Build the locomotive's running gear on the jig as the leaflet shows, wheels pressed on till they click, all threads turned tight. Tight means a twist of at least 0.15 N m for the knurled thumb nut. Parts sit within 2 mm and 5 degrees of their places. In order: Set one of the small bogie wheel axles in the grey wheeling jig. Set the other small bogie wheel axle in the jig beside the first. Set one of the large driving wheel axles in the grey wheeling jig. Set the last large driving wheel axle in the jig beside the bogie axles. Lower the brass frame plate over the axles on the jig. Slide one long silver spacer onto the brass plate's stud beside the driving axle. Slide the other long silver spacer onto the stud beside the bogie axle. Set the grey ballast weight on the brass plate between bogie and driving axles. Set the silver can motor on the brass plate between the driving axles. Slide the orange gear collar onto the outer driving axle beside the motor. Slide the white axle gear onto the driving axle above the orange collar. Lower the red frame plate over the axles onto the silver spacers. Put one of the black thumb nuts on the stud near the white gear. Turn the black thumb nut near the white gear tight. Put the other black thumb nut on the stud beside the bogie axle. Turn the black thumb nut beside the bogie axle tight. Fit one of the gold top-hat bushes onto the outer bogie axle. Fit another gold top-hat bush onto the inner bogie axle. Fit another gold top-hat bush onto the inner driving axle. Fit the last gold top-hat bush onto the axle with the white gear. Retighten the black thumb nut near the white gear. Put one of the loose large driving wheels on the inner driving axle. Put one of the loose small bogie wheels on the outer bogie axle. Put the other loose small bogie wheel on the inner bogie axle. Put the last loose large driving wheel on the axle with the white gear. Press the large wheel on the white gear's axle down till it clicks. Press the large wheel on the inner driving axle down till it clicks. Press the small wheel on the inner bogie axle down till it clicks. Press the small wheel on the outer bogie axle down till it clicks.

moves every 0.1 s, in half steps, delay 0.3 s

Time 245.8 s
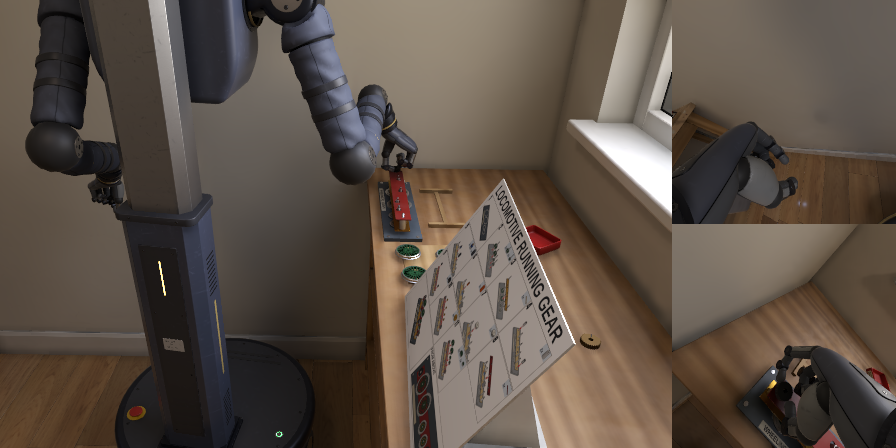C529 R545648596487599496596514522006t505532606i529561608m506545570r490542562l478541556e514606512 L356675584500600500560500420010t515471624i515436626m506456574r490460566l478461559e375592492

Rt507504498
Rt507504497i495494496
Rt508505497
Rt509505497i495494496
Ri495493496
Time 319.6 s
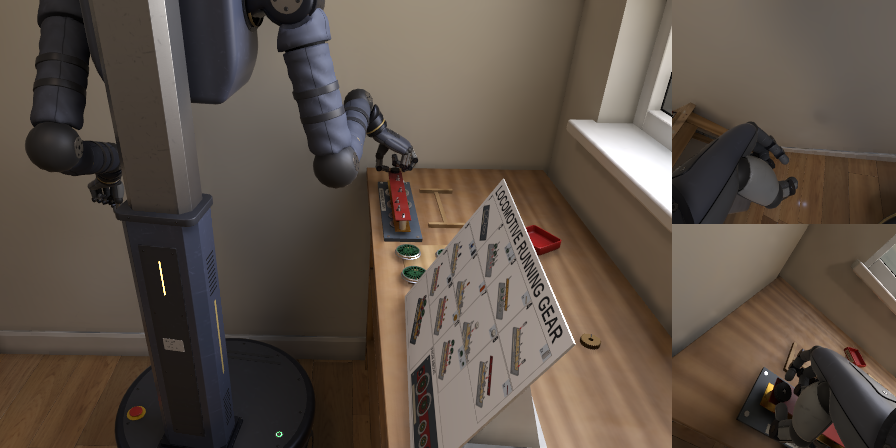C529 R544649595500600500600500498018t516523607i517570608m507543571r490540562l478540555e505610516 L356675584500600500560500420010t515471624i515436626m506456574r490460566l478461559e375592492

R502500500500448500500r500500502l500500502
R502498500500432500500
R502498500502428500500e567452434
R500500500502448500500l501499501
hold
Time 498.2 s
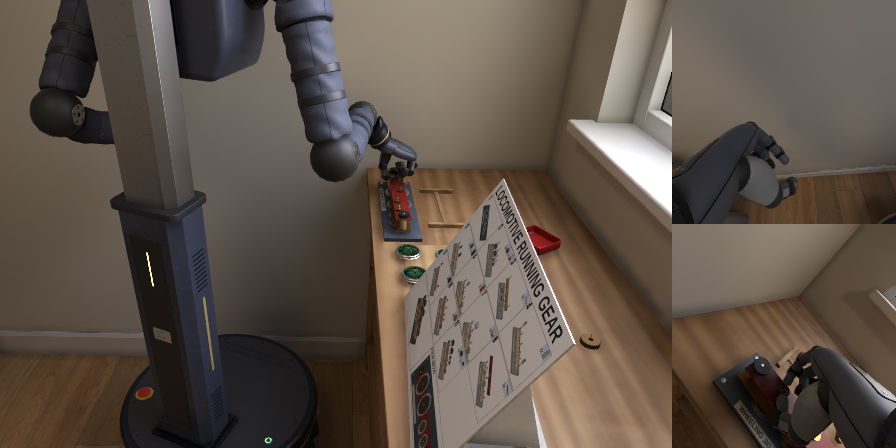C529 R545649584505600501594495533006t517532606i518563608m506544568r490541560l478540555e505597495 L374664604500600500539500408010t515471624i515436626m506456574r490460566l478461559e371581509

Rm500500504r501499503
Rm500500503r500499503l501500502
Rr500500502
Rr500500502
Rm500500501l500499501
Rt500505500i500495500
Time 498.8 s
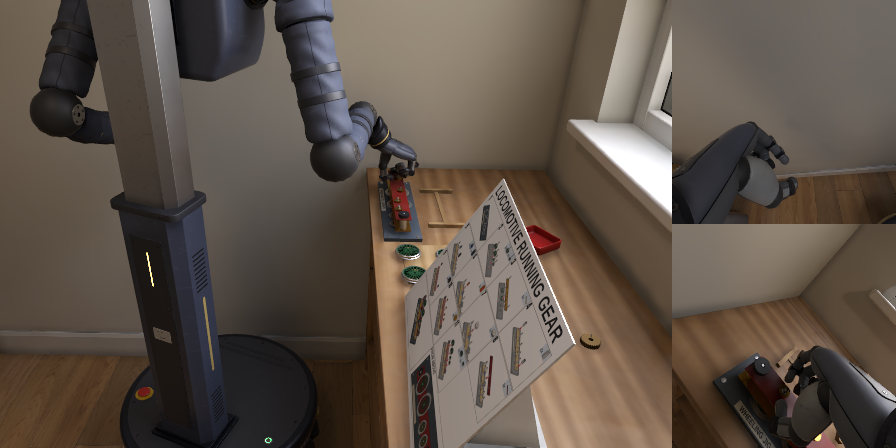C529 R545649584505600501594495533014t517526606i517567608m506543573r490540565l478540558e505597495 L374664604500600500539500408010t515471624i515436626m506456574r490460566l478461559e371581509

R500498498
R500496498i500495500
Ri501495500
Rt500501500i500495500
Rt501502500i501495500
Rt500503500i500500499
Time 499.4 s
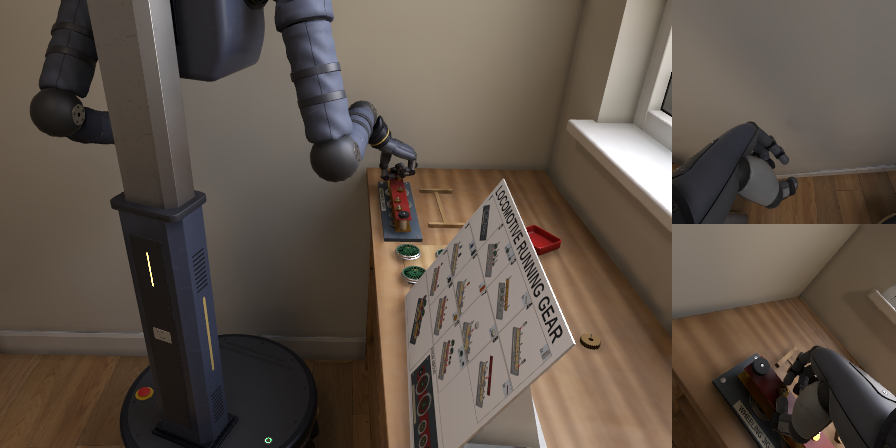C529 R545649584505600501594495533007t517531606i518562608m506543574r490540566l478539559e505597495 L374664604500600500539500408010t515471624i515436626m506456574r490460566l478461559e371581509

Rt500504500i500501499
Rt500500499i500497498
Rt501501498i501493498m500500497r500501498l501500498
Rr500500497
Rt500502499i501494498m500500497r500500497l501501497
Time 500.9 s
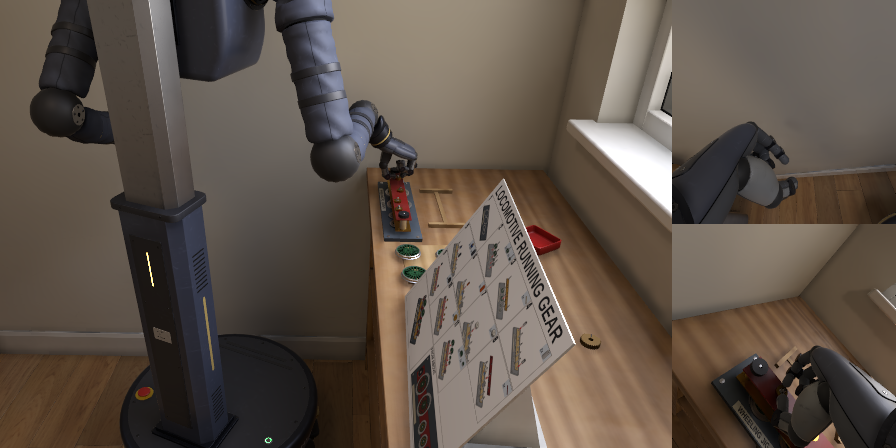C529 R546649584504600502594496533004t517533606i518560609m506544565r490541559l478541553e505596495 L374664604500600500539500408010t515471624i515436626m506456574r490460566l478461559e371581509

R498504502
R498504500
R498504498
hold
hold
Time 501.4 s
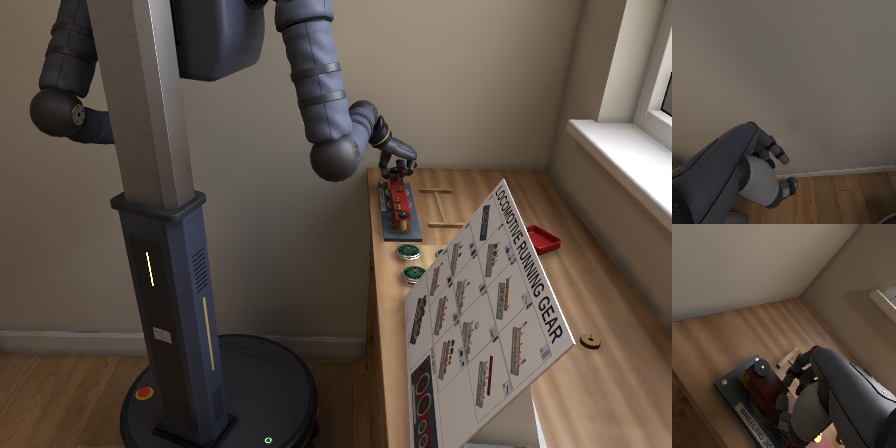C529 R545649585504600502594496533004t518533606i518560609m506544564r490542557l478541552e505597495 L374664604500600500539500408010t515471624i515436626m506456574r490460566l478461559e371581509

R500500500
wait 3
Rt500502499i500496498
Rt500501499i500498499
Rt500499500i500501500
Rt500498500i500502500
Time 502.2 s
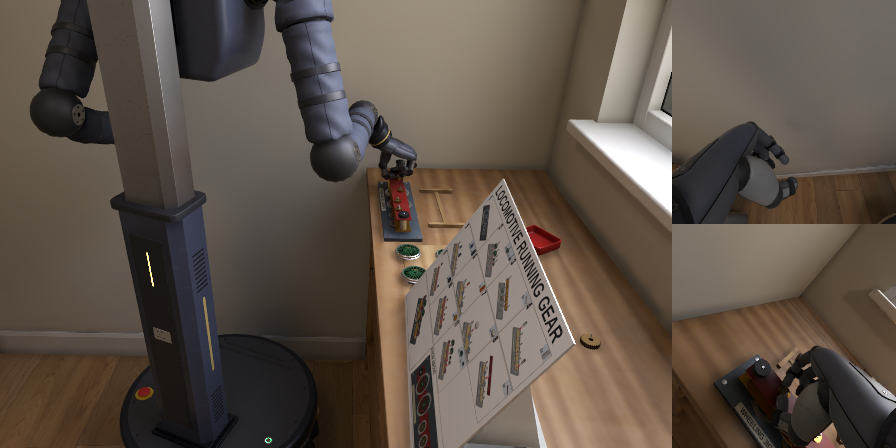C529 R545649585504600502594496533004t518533606i518560609m506544564r490542557l478541552e505597495 L374664604500600500539500408010t515471624i515436626m506456574r490460566l478461559e371581509

Rt500496500i500504500
Rt500495500i500505500
Rt499496500i499506499m500499504r500500502l500500502
Rm500500506l500500503
Rt500499500m500500506r500498506l501498505
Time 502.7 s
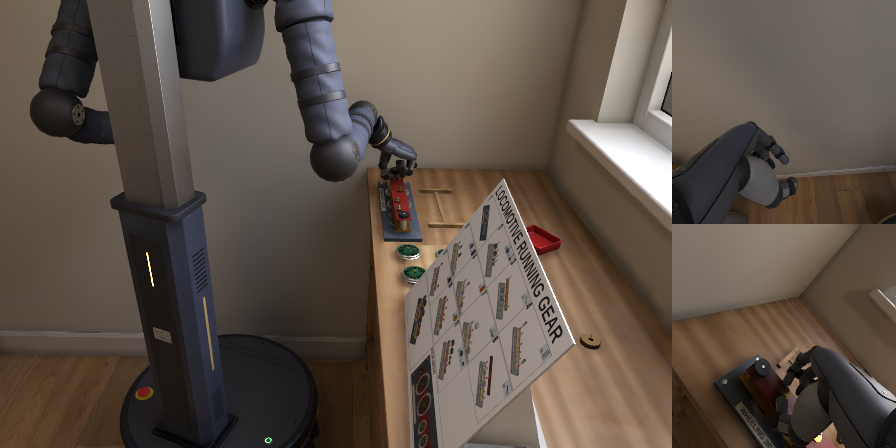C529 R545649584504600502594496533009t518530606i518563609m506544564r490542557l478541552e505597495 L374664604500600500539500408010t515471624i515436626m506456574r490460566l478461559e371581509

Rm500500505
Rm500499504r499501503l500500502
Ri500499500r500500502l500500502
Rm500500501r500500502
hold
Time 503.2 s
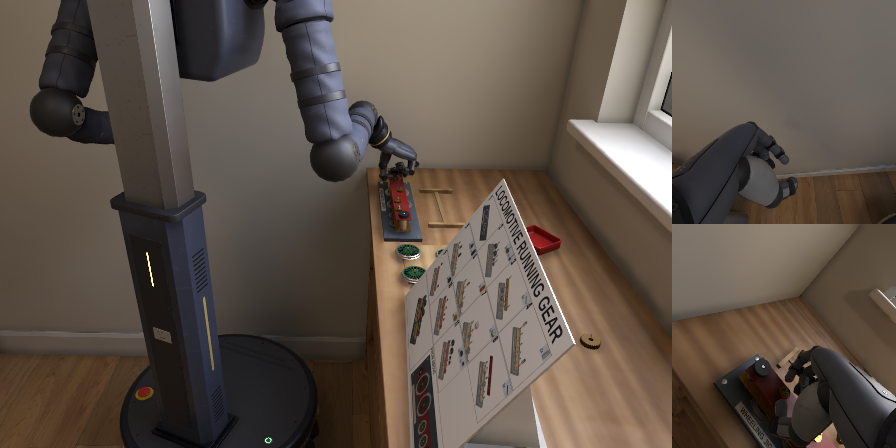C529 R545649584504600502594496533014t517526606i517568608m506544572r490540563l479539558e505597495 L374664604500600500539500408010t515471624i515436626m506456574r490460566l478461559e371581509

hold
R498500496500500498500t500505500i500495500r500500501
R498500492
Ri500495500
Ri500495500
Rt500501500i500499500
R500502500t500502500i500500499
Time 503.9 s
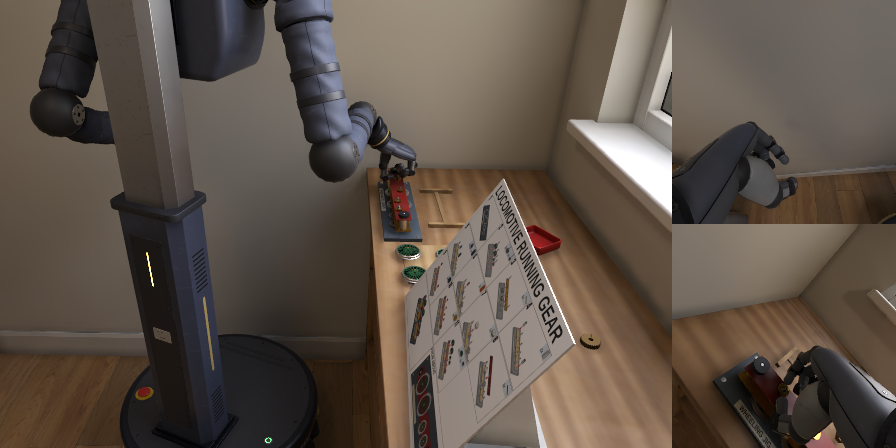C529 R545649583505600502594495533008t517530606i518563608m506543574r490541566l479539559e504597494 L374664604500600500539500408010t515471624i515436626m506456574r490460566l478461559e371581509

Rt500503500
Rt500503500
Rt500503500
Rt500503500
Rt500498500i500499500
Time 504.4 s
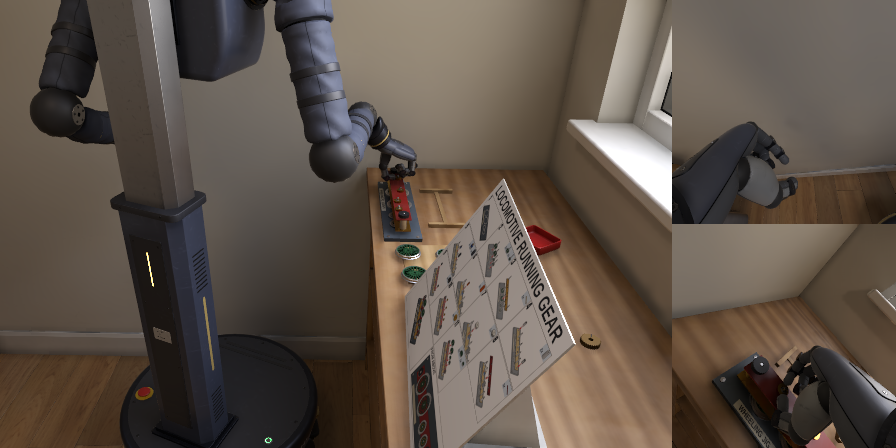C529 R545649583505600502594495533004t517534606i518563607m506543574r490541566l479539559e504597494 L374664604500600500539500408010t515471624i515436626m506456574r490460566l478461559e371581509

R500498502t501500498i501497499m500500498r500500498l500500499
R502496502498500500500t501501498i501496499m500500497r500500497l501500497
Rt500503499m500500497r500500497
R500498504t500503499i500497499m500500497r500500497l501500497
R498500504m500500497r500500497
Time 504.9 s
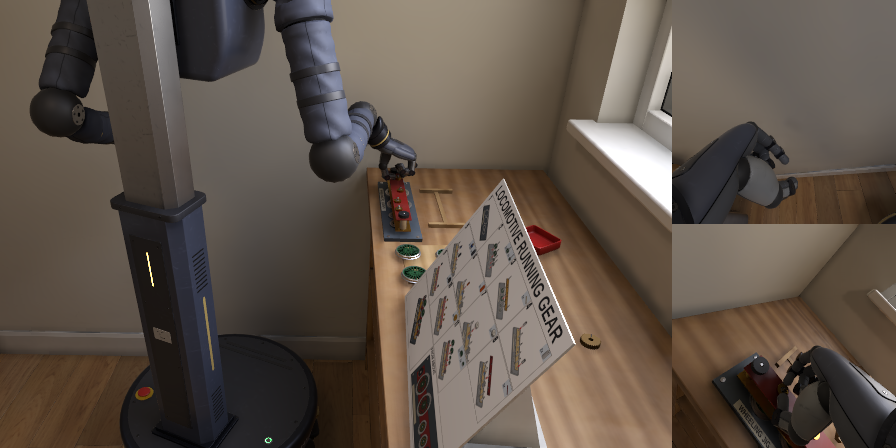C529 R545649584505600502594495533003t518534606i518562607m506543573r490541565l479539559e504597494 L374664604500600500539500408010t515471624i515436626m506456574r490460566l478461559e371581509

Rm500500497r500500497l500500498
R498502500m500500497r500500497l500500498
R498502498t501502499r500501498l500501498
Ri501498499m500501499l500501499
R500502498r499501500l500501500
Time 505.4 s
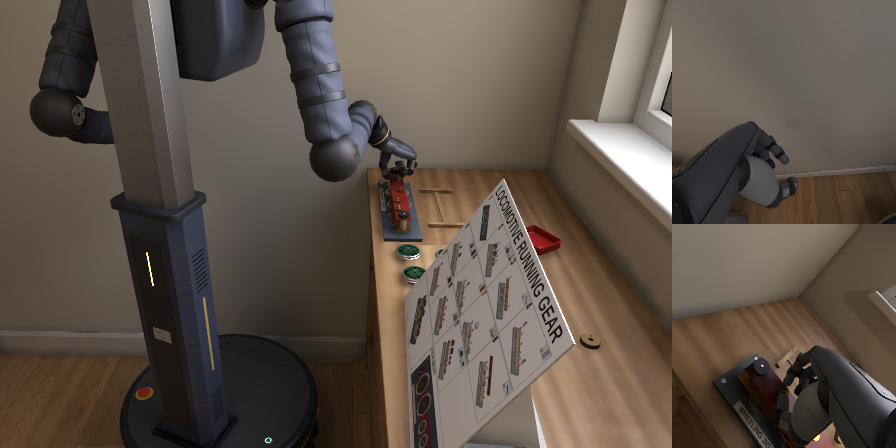C529 R545649584505600501594495533003t517534606i518562608m506544568r490540560l479540554e505597495 L374664604500600500539500408010t515471624i515436626m506456574r490460566l478461559e371581509

Ri500497499
R502502500
Ri500498499m500500501r500500501l500500501
R500502502
hold
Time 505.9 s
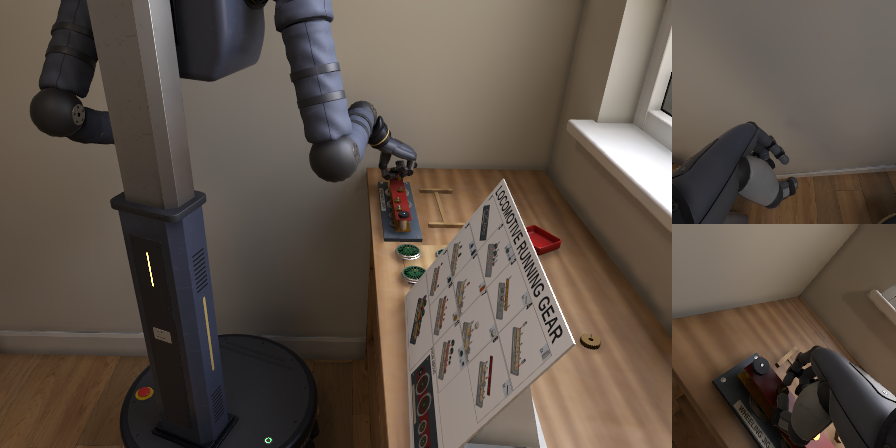C529 R545649584505600501594495533004t518534606i518562608m506544566r490541559l478541553e504597495 L374664604500600500539500408010t515471624i515436626m506456574r490460566l478461559e371581509

hold
hold
Rt500501500i500499500
Rt501500500i500499500
Rt500498500i500502500
Rt500497500i500503500
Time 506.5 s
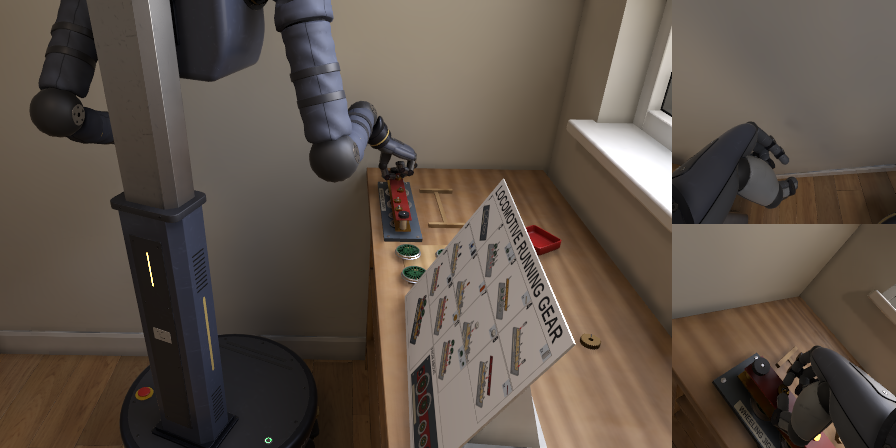C529 R545649584505600501594495533004t518534606i518562608m506544567r490541560l478541554e504597495 L374664604500600500539500408010t515471624i515436626m506456574r490460566l478461559e371581509

Rt499495501i499505500
Rt499494501m500499503r500500502l500500502
Rm500499505l501498503
Ri500501500m500500505r500500502
Rm500500504r500500502l501499503
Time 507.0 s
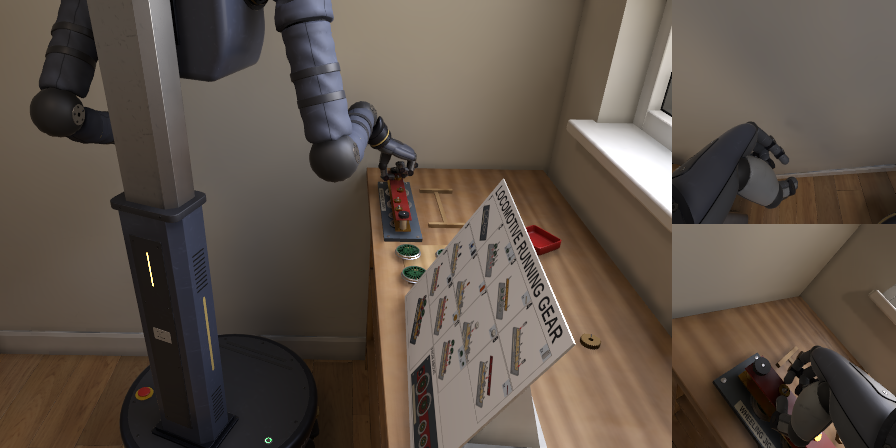C529 R545649584505600501594495533010t517530606i517566608m506544567r490541560l478541554e504597495 L374664604500600500539500408010t515471624i515436626m506456574r490460566l478461559e371581509

Rr500500502
Rr500500502
Rr500500502l500500501
hold
R500498500t500505500i500495500r500499501
hold
R500498498i501495500
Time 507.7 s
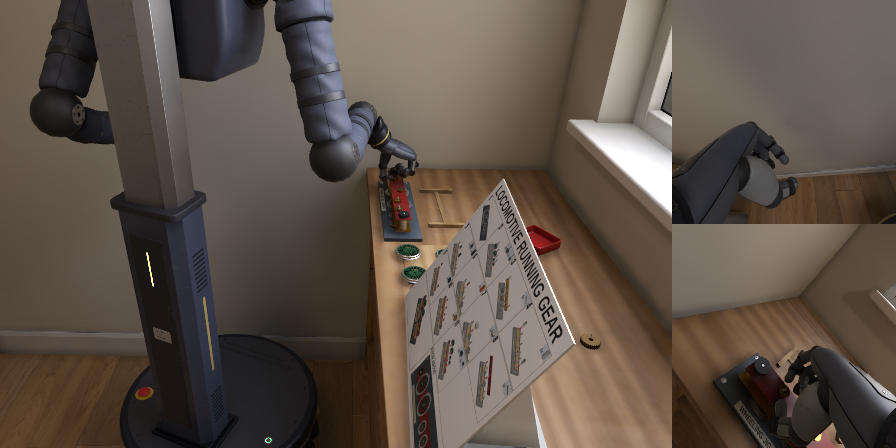C529 R545649584505600501594495533014t517527607i517567608m506543574r490541565l479539559e504597495 L374664604500600500539500408010t515471624i515436626m506456574r490460566l478461559e371581509

R500498498i501495500
Ri501495500
Rt501502500i500499500
Rt501503500
Rt500504500
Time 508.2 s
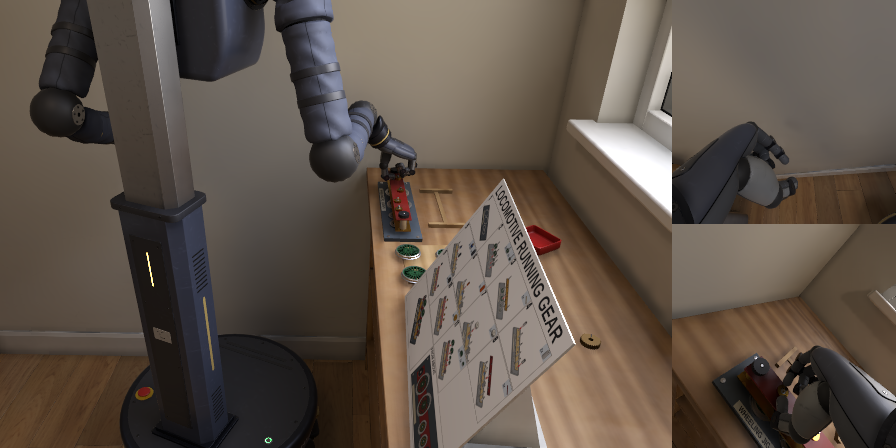C529 R545649584505600501594495533005t517532607i518561608m506543574r490540566l479539559e505597495 L374664604500600500539500408010t515471624i515436626m506456574r490460566l478461559e371581509

Rt500501500
Rt500501498i500496498l500500499
Rt500502498i501494498m500500497r500500497l501500497
hold
R498498496i501495498m500500497r500500497l501501497
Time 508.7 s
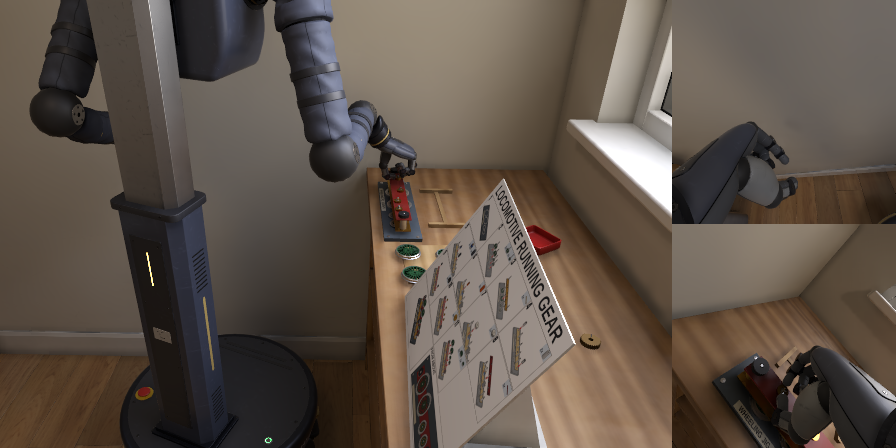C529 R545649584505600501594495533003t518534607i518561608m506543574r490540566l479539559e505597495 L374664604500600500539500408010t515471624i515436626m506456574r490460566l478461559e371581509

R498498494502500500500m500500497r500500497l501500498
Rm500500497l500500498
R498500500m500500497r500500497l500500498
R498500504m500500497
R498500506m500500497r500501498l500501498
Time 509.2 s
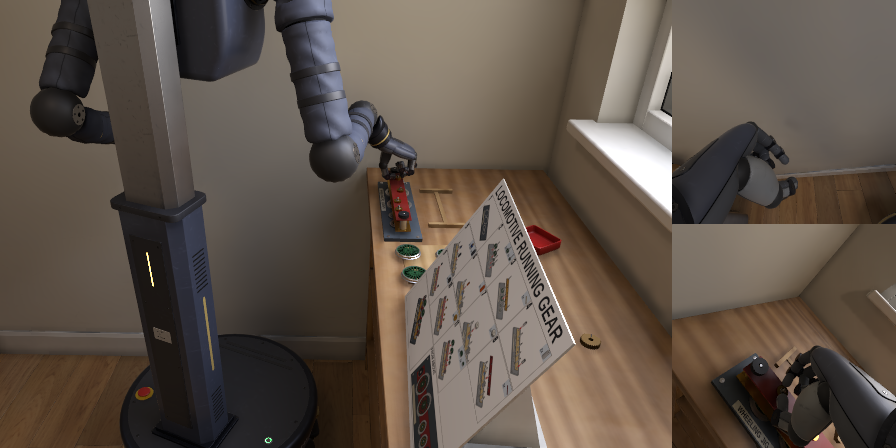C529 R546649583505600502594495533003t518533606i518560608m506544569r490540561l479539555e504597494 L374664604500600500539500408010t515471624i515436626m506456574r490460566l478461559e371581509

R498500508m500501498
Rl500501499
R500502504r500501499
hold
R500504502r499501499
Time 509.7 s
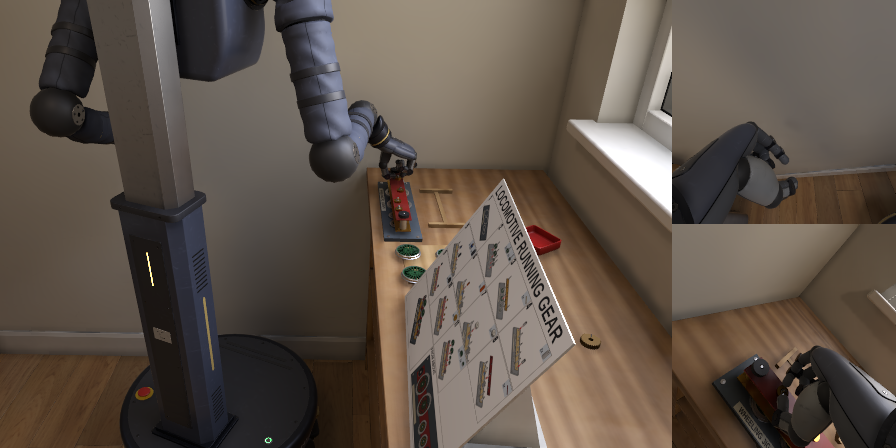C529 R545649584505600502594495533004t517533606i518560608m506544565r490541558l479540553e504597495 L374664604500600500539500408010t515471624i515436626m506456574r490460566l478461559e371581509

R500504500t501504498
R500502498
R500502496r500501500
hold
hold
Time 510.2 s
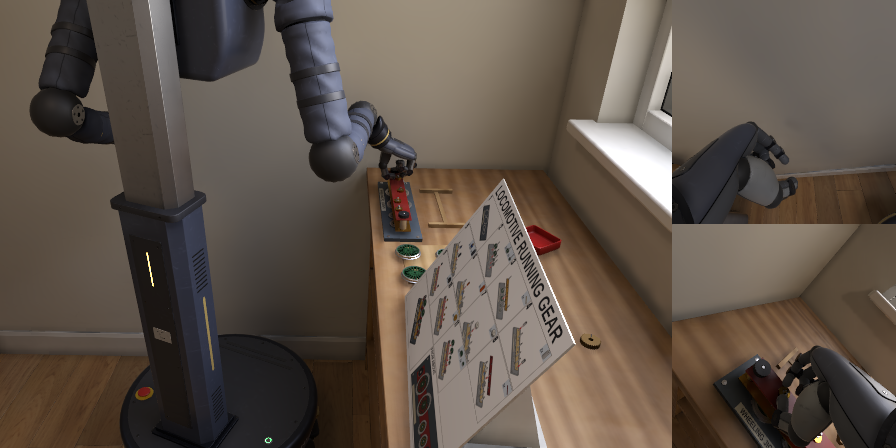C529 R545649585505600502594495533004t517533606i518560608m506544565r490542557l478541552e504597495 L374664604500600500539500408010t515471624i515436626m506456574r490460566l478461559e371581509

Rt500502499i500498499
Rt499500500i500499500r500499500
Rt500498500i500501500
Rt500496501i500503500
Rt500495500i500504500
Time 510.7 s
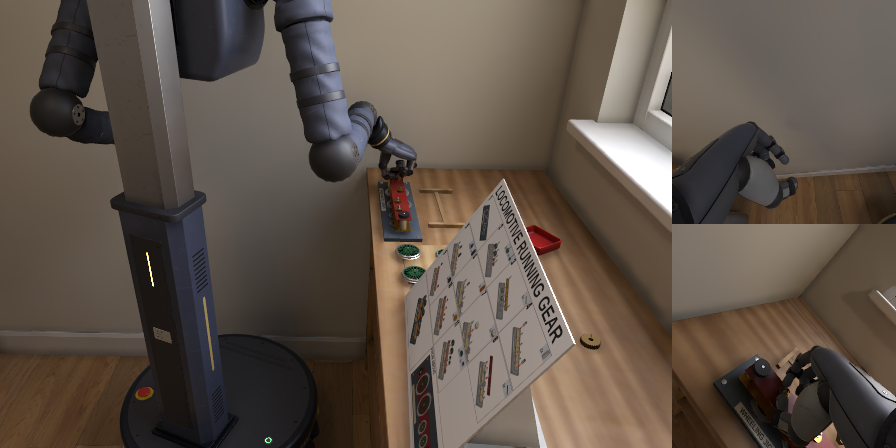C529 R545649584505600502594495533004t518533606i518560608m506544565r490542558l478541552e504597495 L374664604500600500539500408010t515471624i515436626m506456574r490460566l478461559e371581509

Rt500495500i499507500m500500502r500500502l500500502
Ri499505500m500499505r500498503
Rm500500506r500497504l501497503
Rm500500506r500498503l501498503
Rm500500504r500500502l501499503
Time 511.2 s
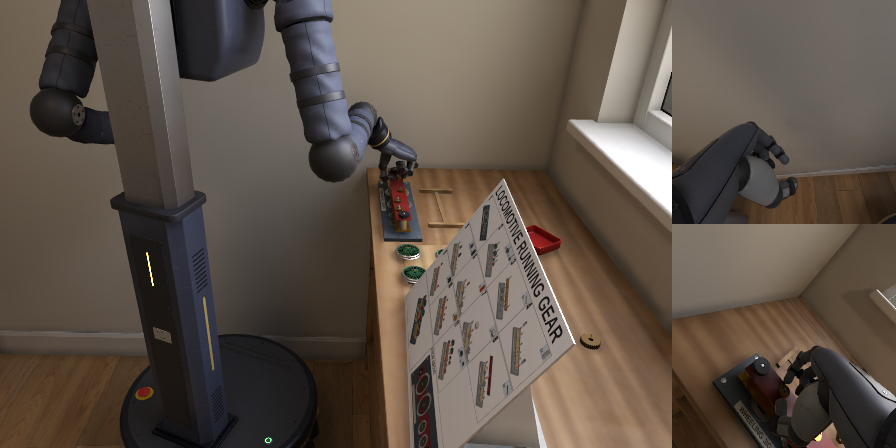C529 R545649584505600502594495533014t518527606i518567608m506544566r490541559l478541553e504597495 L374664604500600500539500408010t515471624i515436626m506456574r490460566l478461559e371581509

Rr500500502
Rm500500501r500500502l500500502
Rm500500501
R500494500t499496500i500503499r500501501
R500484500r500501501l500500501
R500468500r500501501
